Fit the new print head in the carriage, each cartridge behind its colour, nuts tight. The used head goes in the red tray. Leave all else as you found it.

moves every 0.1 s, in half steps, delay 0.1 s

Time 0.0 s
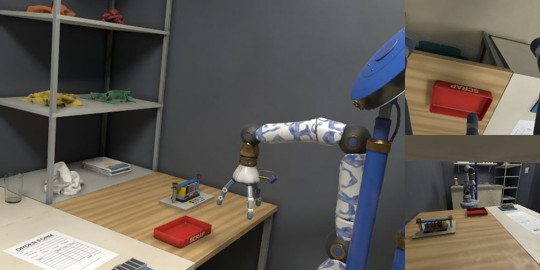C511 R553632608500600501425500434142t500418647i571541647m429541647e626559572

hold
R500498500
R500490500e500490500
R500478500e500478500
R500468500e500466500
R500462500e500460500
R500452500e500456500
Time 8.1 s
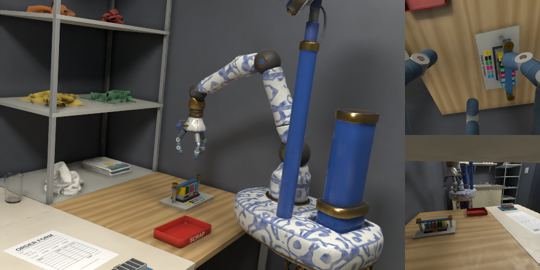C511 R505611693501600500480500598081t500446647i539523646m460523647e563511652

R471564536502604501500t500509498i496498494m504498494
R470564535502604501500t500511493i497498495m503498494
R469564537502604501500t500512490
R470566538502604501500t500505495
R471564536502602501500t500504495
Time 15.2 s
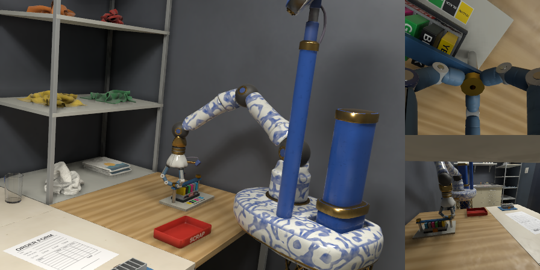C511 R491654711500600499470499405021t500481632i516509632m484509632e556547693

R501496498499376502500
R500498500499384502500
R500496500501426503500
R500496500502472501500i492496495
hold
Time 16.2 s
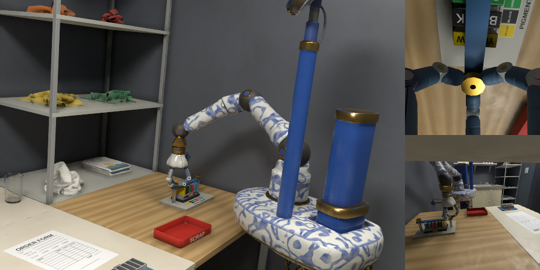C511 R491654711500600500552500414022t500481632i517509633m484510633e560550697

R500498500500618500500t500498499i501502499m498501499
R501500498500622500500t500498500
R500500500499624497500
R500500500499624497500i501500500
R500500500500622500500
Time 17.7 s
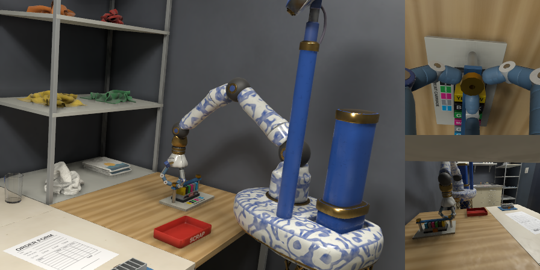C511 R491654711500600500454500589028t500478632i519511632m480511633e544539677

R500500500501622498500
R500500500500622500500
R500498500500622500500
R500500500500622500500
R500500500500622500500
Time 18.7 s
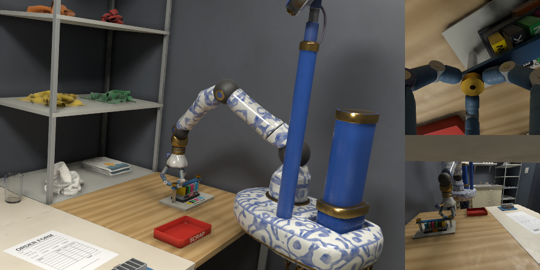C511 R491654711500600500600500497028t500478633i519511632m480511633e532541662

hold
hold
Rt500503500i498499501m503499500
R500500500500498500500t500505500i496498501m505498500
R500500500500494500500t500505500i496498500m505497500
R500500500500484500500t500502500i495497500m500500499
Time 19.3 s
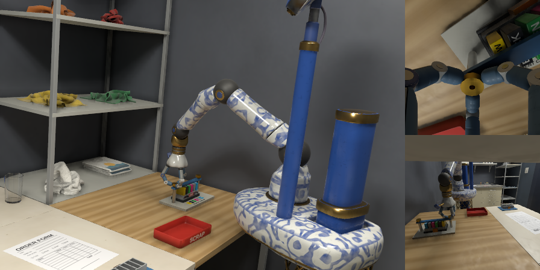C511 R491653711500600500600500496024t500481633i517510633m483510633e532541662

R500500500500446500500t500501499i497498498m503498498
R500500500500404500500t500503496i494496495m507496495
R501500498500382500500t500506495i492494493m510495494e526490534
R501500498499378502500m509495494
R500498500499378502500m508495495
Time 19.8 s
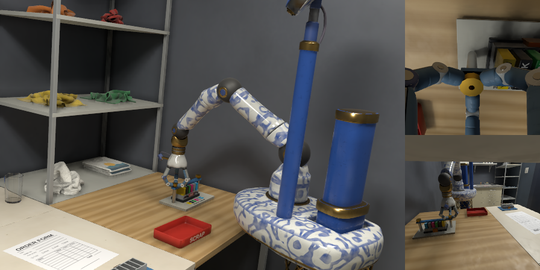C511 R491654711500600500579500561021t500481632i515509632m484509632e535540666

R500498500499378502500
R501498498500378500500
R501496498499378502500
R501498498499378502500
R501498498499378502500
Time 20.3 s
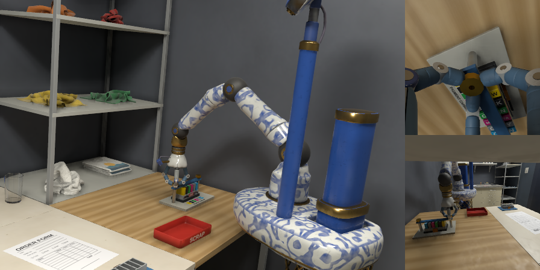C511 R491654711500600500470500596021t500481632i515509632m484509632e542539676

R501498498502378501500
R501498498500378500500
R501496498499378502500
R503498499499378502500
R503498499499378502500
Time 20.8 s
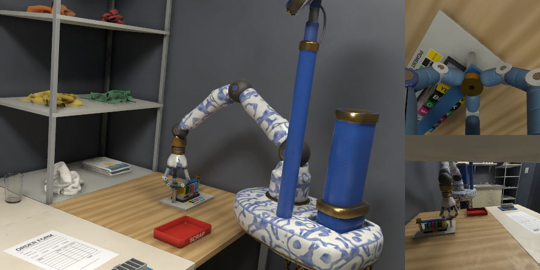C511 R491654711500600500404500527021t500481632i515509632m484509632e547540681

R502496501500378500500
R502496501500378500500i493493495
R502498501502378501500
R500498500499378502500e527520532
R500496500499378502500
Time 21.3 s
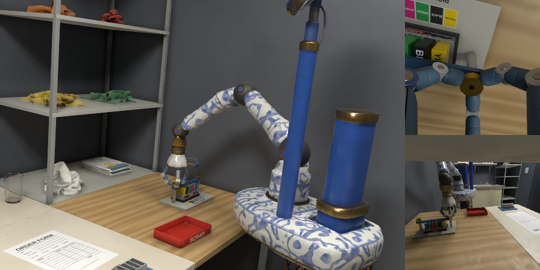C511 R491654711500600500432500426021t500481632i515509632m485509632e553543689

R502496501499378502500
R500498500502378501500
R499498502502378501500
R499496502499386502500
R499496502499426502500m506494496
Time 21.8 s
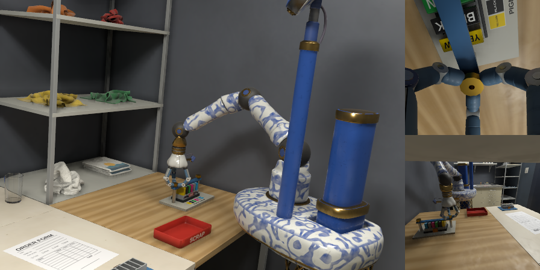C511 R491654711500600500535500406021t500481632i516509633m485510632e559549695

R499498502500470500500
hold
hold
R498496499500506500500t500504498i494495496m505495497
R498498499500516500500t500501500i498498499m502498499
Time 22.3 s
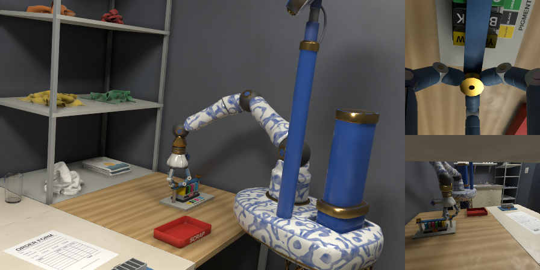C511 R491654711500600500555500417021t500481632i515509633m484509632e560551697

R497498501500556500500t500499500i501500500m499500500
R499498502500598500500i501501500m499500500
R500498500500620500500t500498499i501501499m498500499e486482481
R501500498498624499500t500497499i501501499m498500499
R501500498498624499500
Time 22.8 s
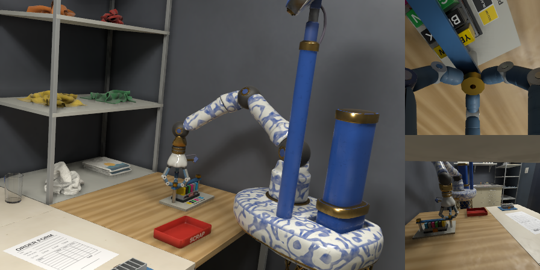C511 R491653711500600500489500401025t500479632i518510633m483510633e558547694

R498500499501624498500t500499500i501501500
R500500500501624498500
R500498500500622500500i501501500
R500498500500622500500
R500500500498622499500t500500501
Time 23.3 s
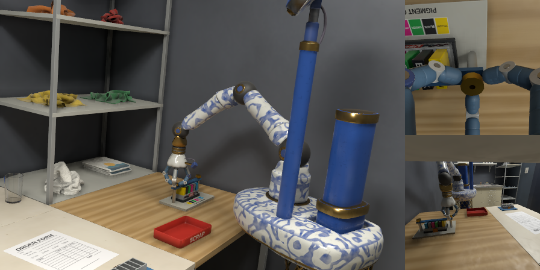C511 R491653711500600500403500477028t500477632i519511633m481511632e551542686

R500500500498622499500
R502500501500622500500
R500498500501622498500
R500500500499622497500
R500500500498622499500
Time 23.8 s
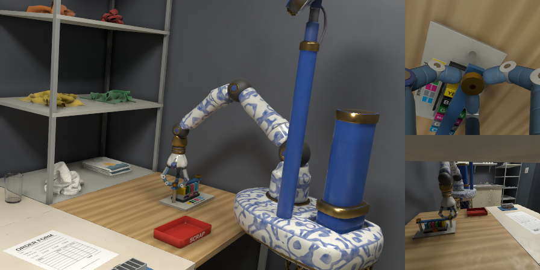C511 R491653711500600500436500577029t500477633i519511632m481511632e544540678

R500500500500622500500e480494475
R500498500501622498500
R500500500501622498500
R500500500501622498500
R501500498500622500500
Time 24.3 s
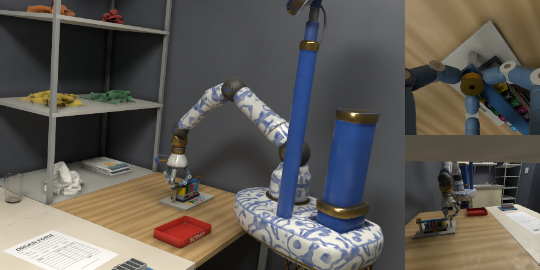C511 R491653711500600500540500592029t500477633i519511632m481511632e538539671

R500498500500622500500
R502500501501622498500
R500500500501622498500
R500500500500614500500
R500500500500574500500
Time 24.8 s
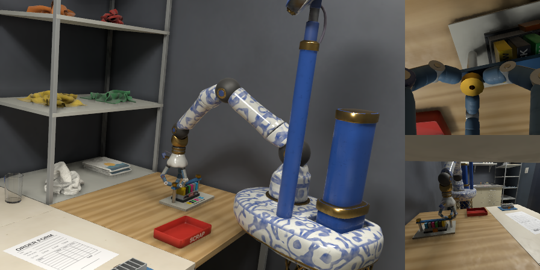C511 R491653711500600500599500517029t500477633i519511632m481511632e534540664

hold
hold
hold
Rt500505500i496497500m504498500
R500498500500498500500
R500498500500496500500t500505500i496497500
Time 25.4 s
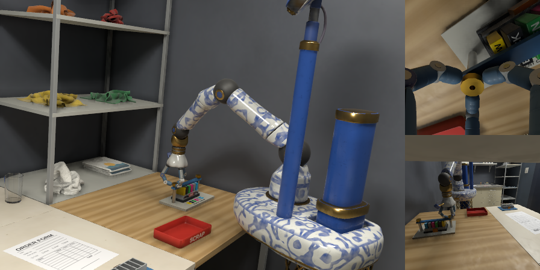C511 R491653711500600500600500495024t500480633i517510633m483510633e532541662

R502498501500486500500t500500499i499500499m501500499
R502500501500446500500t500502498i496498497m504498497
R501500498500404500500t500505496i493496495m508496495
R500498500500382500500t500507495i492495494m509495494e526492534
R500498500499378502500t500506496i492495495
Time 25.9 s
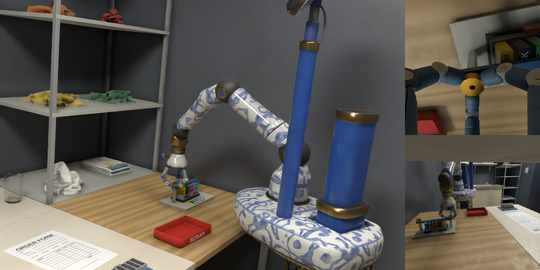C511 R491653711500600500591500542022t500481632i516509632m484509632e534540664

R500498500499376502500m508496495
R500498500499376502500
R500498500499378502500
R500498500499378502500
R500498500501378503500
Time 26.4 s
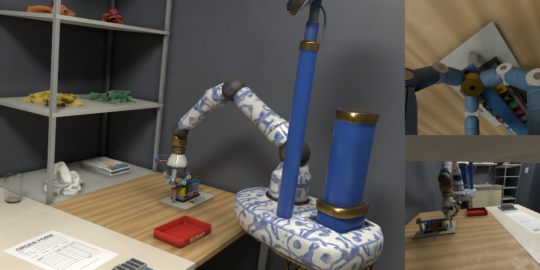C511 R491653711500600500503500600021t500481632i515509632m484508632e540539673

R500498500502378501500
R500496500500378500500
R500498500500378500500
R500498500499378502500
R500498500499378502500
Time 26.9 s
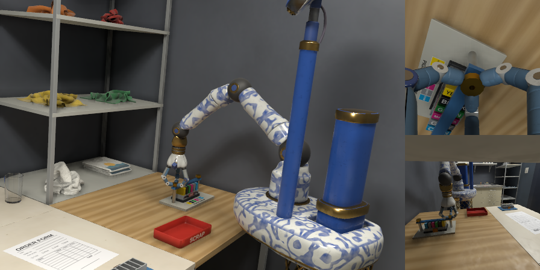C511 R491653711500600500412500547021t500481632i515509632m484508632e546540680

R500498500500378500500
R500496500500378500500
R500498500500378500500
R500498500500378500500i493494495m509497495e527518532
R500496500499378502500
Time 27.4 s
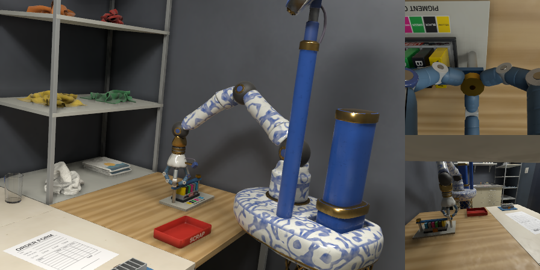C511 R491653711500600500418500443021t500481632i516509632m484508632e552543687

R500498500499378502500
R500498500500378500500
R500496500502378501500
R500498500499378502500
R501496498499386502500
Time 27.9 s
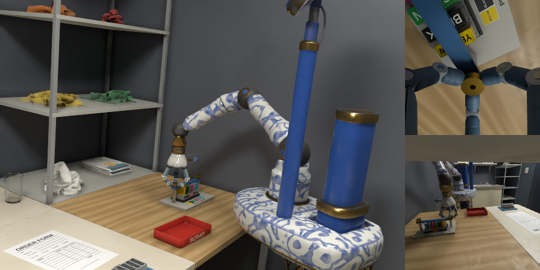C511 R491653711500600500514500401021t500481632i516509632m484509632e558548694

R500496500500426500500
hold
hold
R500498500499500502500
hold
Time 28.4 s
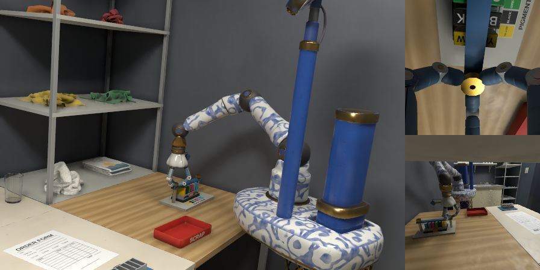C511 R491653711500600500555500416021t500481632i516509632m484509632e560551697

hold
R500496500500504500500t500504498i494496496m506497496
R500496500500514500500t500501499i498499499m502499499
R500498500500554500500t500499500i501500500m499500500
R500498500501596498500t500499500i501501500m499500500
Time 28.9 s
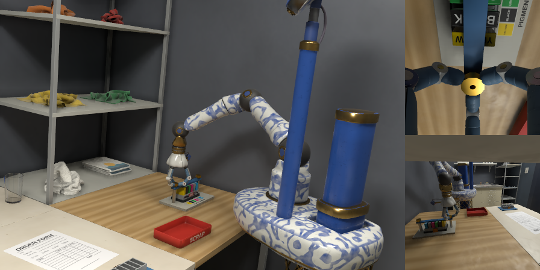C511 R491653711499600500540500408023t500480632i517508633m484510632e560549696

R501498498501618498500t500498500i501501500m498500500e484482480
R500500500500622500500t500498500m498500500
R502500501498622499500
R500500500498622499500
R498500499501622498500
